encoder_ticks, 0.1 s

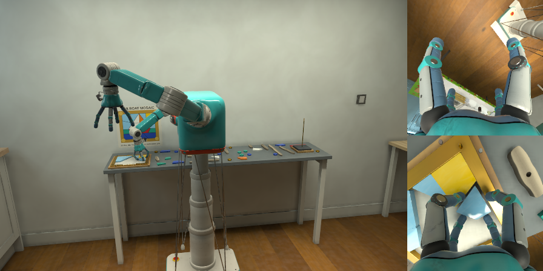R joints 43 65 -71 87 68 -75 -70, 393 -474 28, -13 -23 -96, -27 94 -18, 52, tips 0 -33 123, 33 0 123, 0 33 123, -33 0 123. L joints 92 92 -62 99 -68 110 -57, 389 428 485, 0 0 -100, 0 -100 0, 126, tips 0 73 123, 73 0 123, 0 -73 123, -73 0 123. Torso joints 550. Base. Camera 152 1605 738, -10 -96 -26, -99 11 -2
2533,2793,1241,3035,2822,1200,1248,52,0,-33,123,33,0,123,0,33,123,-33,0,123,3091,3090,1339,3177,1274,3300,1402,126,0,73,123,73,0,123,0,-73,123,-73,0,123,550,0,0,2048

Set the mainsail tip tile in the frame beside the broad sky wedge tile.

2527,2803,1242,3042,2824,1205,1244,52,0,-33,123,33,0,123,0,32,123,-33,0,124,3091,3090,1339,3177,1273,3300,1402,126,0,73,123,73,0,123,0,-73,123,-73,0,123,550,0,0,2048
